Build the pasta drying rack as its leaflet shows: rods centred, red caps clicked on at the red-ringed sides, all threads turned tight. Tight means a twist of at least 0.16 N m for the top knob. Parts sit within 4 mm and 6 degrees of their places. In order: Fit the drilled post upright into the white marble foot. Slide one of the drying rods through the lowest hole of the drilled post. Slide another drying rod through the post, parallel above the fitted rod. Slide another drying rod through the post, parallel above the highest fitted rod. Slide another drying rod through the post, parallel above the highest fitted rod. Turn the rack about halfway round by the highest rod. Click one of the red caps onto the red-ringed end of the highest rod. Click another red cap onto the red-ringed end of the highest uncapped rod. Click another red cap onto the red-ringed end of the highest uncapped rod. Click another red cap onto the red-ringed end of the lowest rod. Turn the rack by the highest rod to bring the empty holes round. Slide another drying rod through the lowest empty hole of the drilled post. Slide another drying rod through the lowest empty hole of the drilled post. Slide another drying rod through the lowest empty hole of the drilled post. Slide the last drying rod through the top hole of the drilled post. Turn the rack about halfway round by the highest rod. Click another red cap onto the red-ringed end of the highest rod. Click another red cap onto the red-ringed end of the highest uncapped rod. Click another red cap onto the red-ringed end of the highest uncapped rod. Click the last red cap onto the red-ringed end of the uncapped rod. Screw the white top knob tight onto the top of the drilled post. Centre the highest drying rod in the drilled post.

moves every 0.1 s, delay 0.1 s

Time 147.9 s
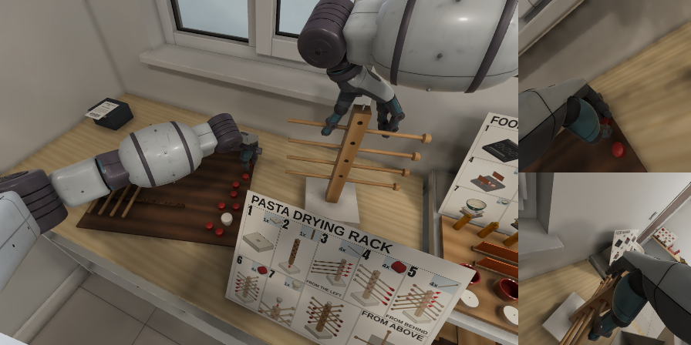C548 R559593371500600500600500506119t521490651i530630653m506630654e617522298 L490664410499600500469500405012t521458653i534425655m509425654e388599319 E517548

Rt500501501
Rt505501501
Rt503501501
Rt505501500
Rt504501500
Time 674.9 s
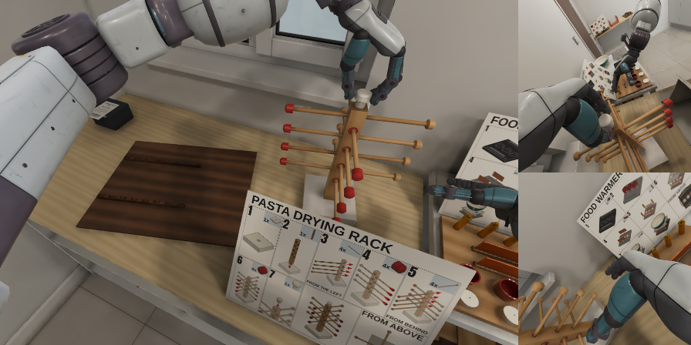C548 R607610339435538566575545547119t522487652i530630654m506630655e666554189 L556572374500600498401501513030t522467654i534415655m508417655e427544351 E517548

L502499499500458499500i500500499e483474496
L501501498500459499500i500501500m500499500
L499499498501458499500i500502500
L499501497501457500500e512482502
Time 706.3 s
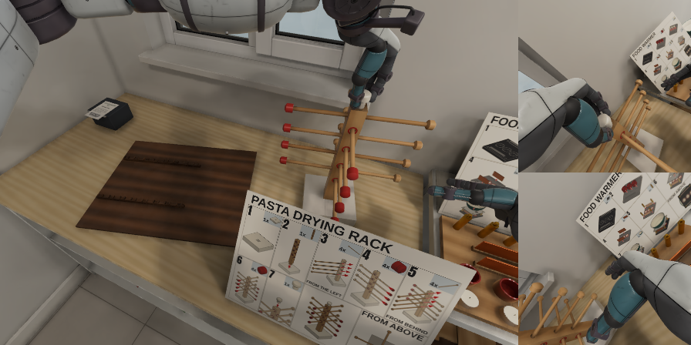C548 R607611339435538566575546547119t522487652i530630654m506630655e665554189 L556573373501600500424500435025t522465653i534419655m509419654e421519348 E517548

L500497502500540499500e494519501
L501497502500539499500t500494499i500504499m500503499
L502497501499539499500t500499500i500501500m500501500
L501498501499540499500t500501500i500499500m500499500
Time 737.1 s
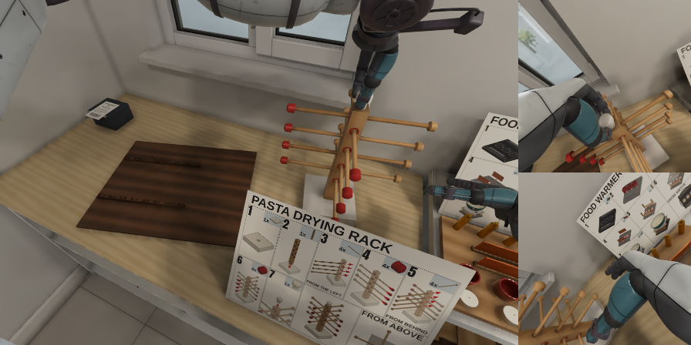C548 R607611339435538566575545547119t522487652i530630654m506630655e666554189 L556572372501600502473502404022t519463653i534417655m509422654e433506347 E517548

hold
hold
Lt500486496i499513496
hold
hold
hold
Lt501485496
hold
hold
hold
hold
hold
Lt502485496i498513496
hold
hold
hold
hold
Lt503485496
hold
hold
hold
hold
hold
Lt504485496
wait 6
Lt504486496m500502499
Lt504490497i498511497m500501500
hold
hold
Lt504489498
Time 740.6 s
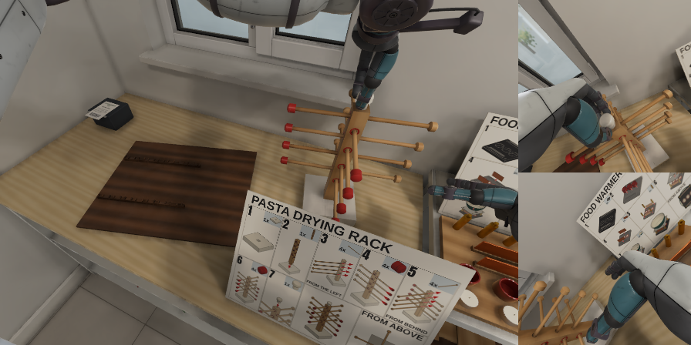C548 R607611339435538566575545547119t522487652i530630654m506630655e665554189 L556572372501600501472502404023t520463653i534418655m509423654e433506348 E517548

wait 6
Lt505489497m500500499
hold
hold
Lt505487497m500501500
Lt506485497i498512497m500502500
Lt506484496i498513497m500503500
Li498514496
hold
Lt505486496i497514496m500502499
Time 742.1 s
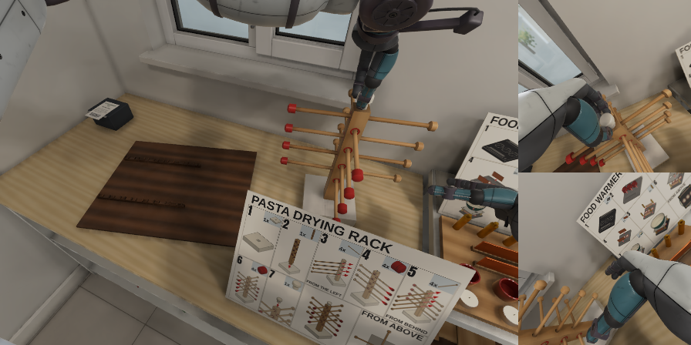C548 R607611339435538566575545547119t522487652i530630654m506630655e665554189 L556572372501600501472502404022t522463653i534417655m509423654e433506348 E517548

Lt505490498i498511497m500500499
Lt505489497i498512497
Lt505487497m500501500
Lt505485496i498514496m500503500
Lt505484496
hold
hold
hold
hold
hold
hold
hold
hold
hold
hold
hold
hold
hold
hold
hold
hold
hold
hold
hold
hold
hold
hold
hold
hold
hold
hold
hold
hold
hold
hold
hold
hold
hold
hold
Lt506485496i497515496
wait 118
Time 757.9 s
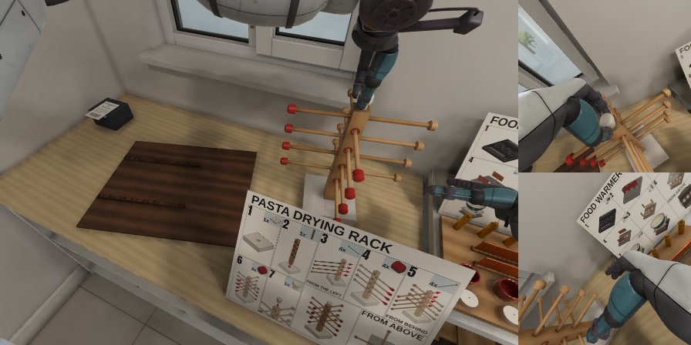C548 R607611339435538566575545547119t522487652i530630654m506630655e665554189 L556572372501600501472502404022t522463653i533417655m509423654e433506348 E517548

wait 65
Lt505486496i499514495m499501499
hold
hold
Lt504489497i498512497
Lt503491498i498511497m500499500
hold
hold
hold
Lt502496499i498508498m500502499
hold
Lt502495499
Lt502492499i499509498
Lt503490498i499510498m500502500
Lt503489498
Lm500502499
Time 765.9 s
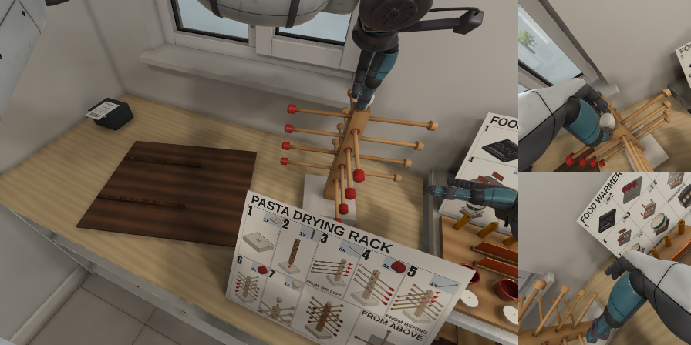C548 R607611339435538566575545547119t522487652i530630654m506630655e665554189 L556572372501600501472502404022t522463653i534417655m508424654e433506348 E517548

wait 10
L501500500500496500500e503497500
L501500500500493500500e508494499
L501500500500491500500
L500500500500490500500t504488497i497512497
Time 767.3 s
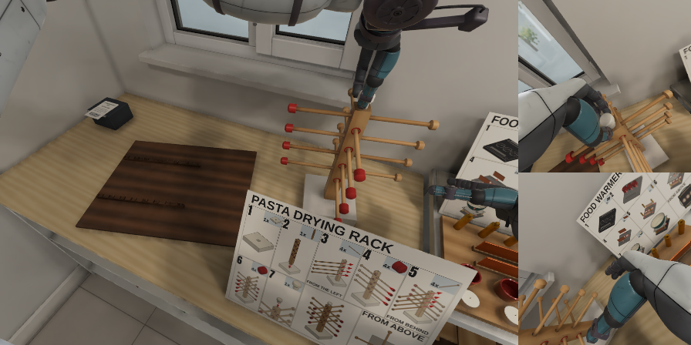C548 R607611339435538566575546547119t522487652i530630654m506630655e666554189 L556572372501600501477501403022t521463653i535417655m508424653e434505347 E517548

L500501500500490500500t505486496m500502499
L500500500500491500500t506485496i497513496m500503499
L500501500500494500500t508485496
hold
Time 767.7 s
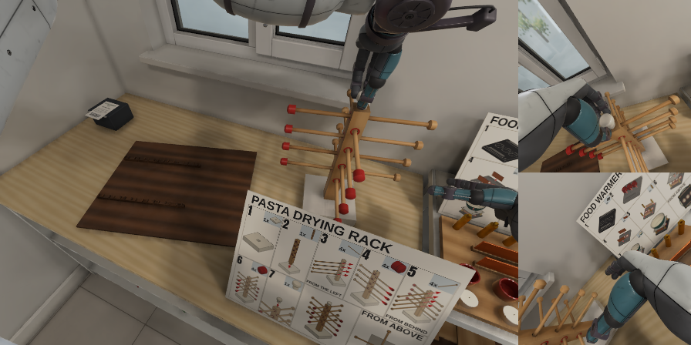C548 R607611339435538566575546547119t522487652i530630654m506630655e665554189 L556572372501600501489501401021t518463653i534418655m508424653e438504348 E517548

L500500500
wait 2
Lt510485496
hold
L500501501
Lt511485496
L499501501
hold
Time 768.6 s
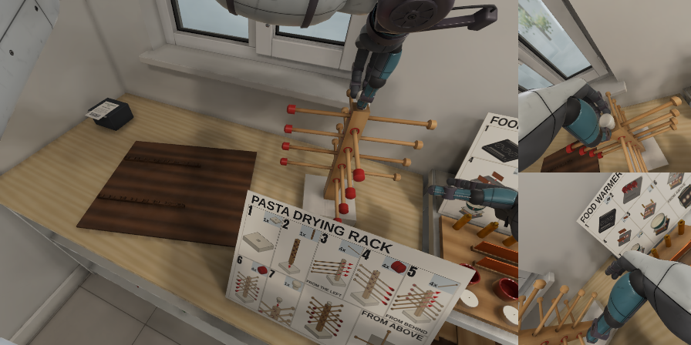C548 R607611339435538566575545547119t522487652i530630654m506630655e665554189 L556572373501600501491501400021t518463653i534418655m509424653e438505348 E517548

hold
Lt512484496
hold
hold
hold
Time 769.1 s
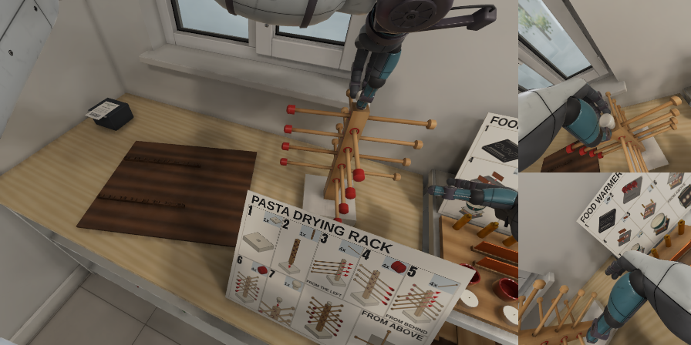C548 R607611339435538566575545547119t522487652i530630654m506630655e666554189 L556572373501600501491501400021t519463653i534418655m509424653e438505348 E517548

hold
hold
hold
hold
hold
hold
hold
hold
hold
hold
hold
hold
hold
hold
hold
hold
hold
hold
hold
hold
hold
hold
hold
hold
hold
hold
hold
hold
hold
hold
hold
hold
hold
hold
hold
hold
hold
hold
hold
hold
hold
hold
hold
Li497513496m500502500
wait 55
Lt512483495m500503499
hold
hold
hold
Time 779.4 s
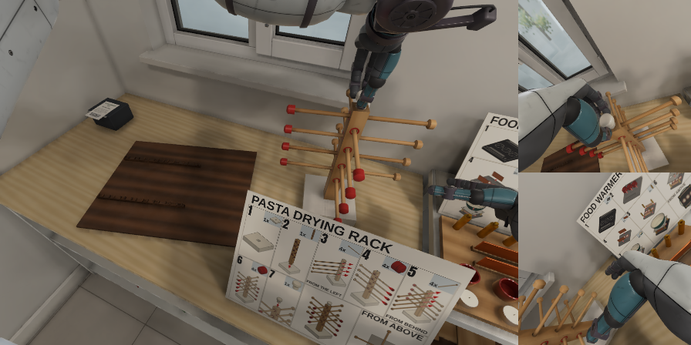C548 R607611339435538566575545547119t522487652i530630654m506630655e666554189 L556572373501600501491501400021t519462653i534418655m509424653e438505348 E517548

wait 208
Lt508490498i498509498
Lt502498500i500502500m500501500
Lt500501500i500499500m500499500
hold
L501502500500499500500t501501500i500499500m500498500
Li500499500
Lt501504500i500496500m500496500
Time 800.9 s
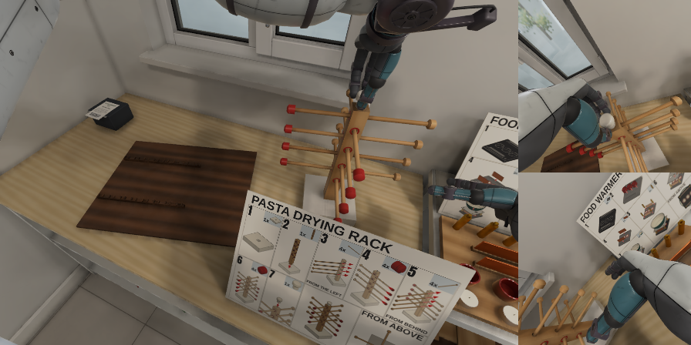C548 R607611339435538566575545547119t522487652i530630654m506630655e666554189 L556573373501600501492501400025t519465653i534415655m509423653e438505348 E517548

Lt502506500i499496500m500492501
L500500500i499496499m500491501
Lt501502500i499500500m500495501
L500496500t501502500i500500499m500497500
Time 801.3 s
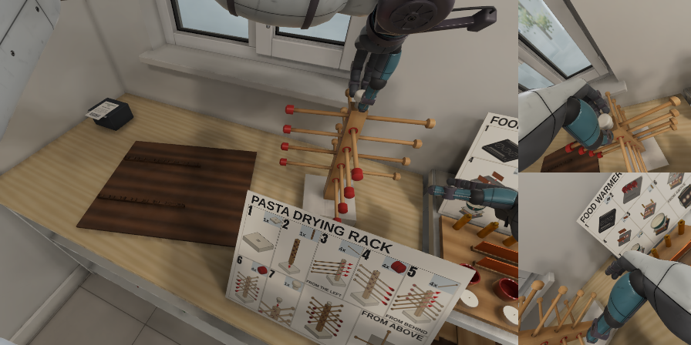C548 R607611339435538566575546547119t522487652i530630654m506630655e665554189 L556573373501600501492501400036t521470653i533411655m509414654e438505348 E517548

L500484500t501504500i500497500m500496500
L497473500500501500500t501508500i500493500m500492500e494486496
L487469499500506500500t500510500i500490500m500490500e480485493
L474474497500512500500t500509500m500492500e463490492
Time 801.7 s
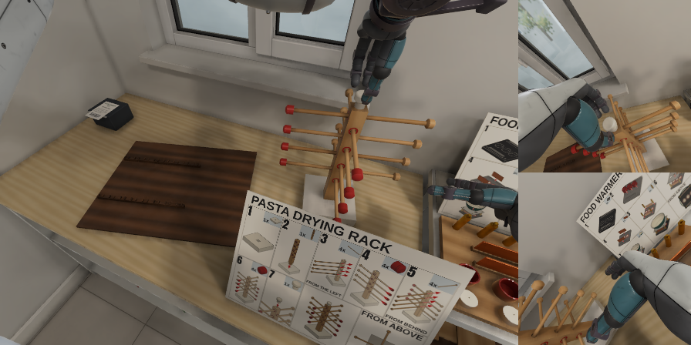C548 R607611340435538566575545547119t522487652i530630654m506630655e665555189 L555566373501600501491502400047t522475653i533407655m509408654e437503347 E517548

L461484497499518501500i500497500e444500491
L454488497499522501500
L451492497499524500500
L452491496500524500500
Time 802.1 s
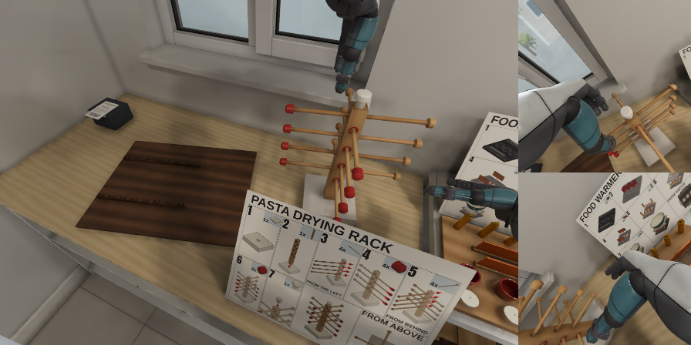C548 R607611339435538566575546547119t522487652i530630654m506630655e665554189 L540559371500600501465501406059t521482653i533402654m509402654e418500343 E517548

L452493496499523500500e436515479
L452493496499523501500e439514476
L452492496499524501500e444514474
L455494496499523501500
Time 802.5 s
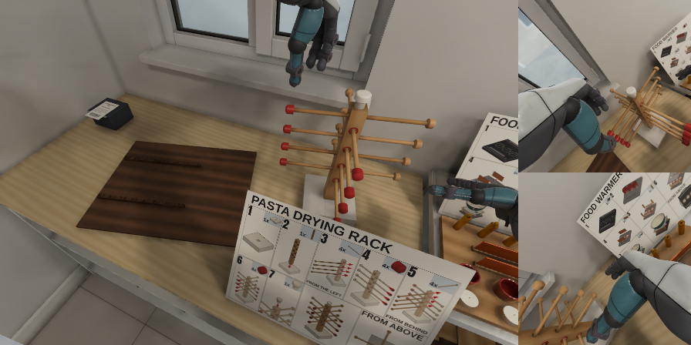C548 R607611339435538566575545547119t522487652i530630654m506630655e665554189 L521556369500600501437501422059t521482653i533402655m509402654e392507335 E517548

L463494497499518500500
L473496499499513500500
L487498499
hold
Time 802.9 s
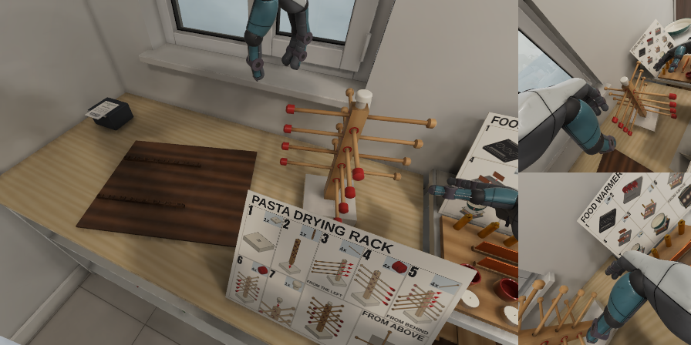C548 R607610339435538566575545547119t522487652i530630654m506630655e666554189 L507553368500600501421501439059t521482653i533402655m509402654e377512327 E517548

hold
hold
hold
hold
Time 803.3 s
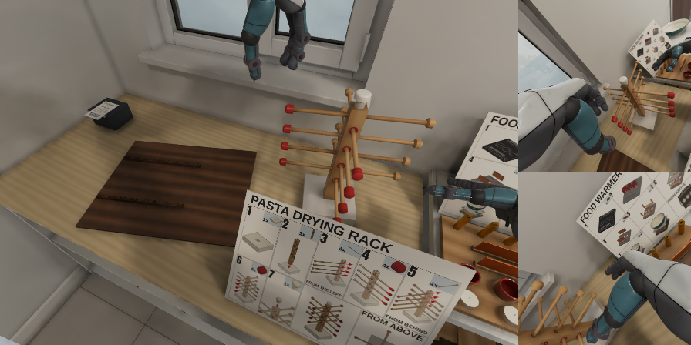C548 R607611339435538566575546547119t522487652i530630654m506630655e665554189 L507553368500600500421500439059t521482653i533402655m509402654e375513326 E517548

hold
hold
hold
hold
hold
